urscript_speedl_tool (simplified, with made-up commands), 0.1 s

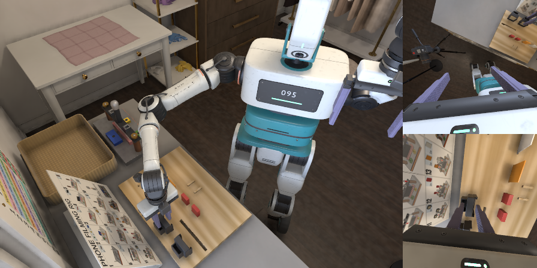R -147 963 447, 0 100 0, 76 0 65, 35. L 398 516 490, 0 100 0, -95 0 32, 128. Base. Camera 1052, -1 75 67, 100 1 0

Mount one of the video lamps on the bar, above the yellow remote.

right: speedl(in_tool([-0.001, 0.000, 0.008, 0.00, 0.00, 0.00]), a=5)
right: rq_move(186)
left: speedl(in_tool([0.000, 0.000, 0.000, 0.00, 0.00, 0.00]), a=5)
left: rq_move(0)
set_base([0.000, 0.000, 0.00])
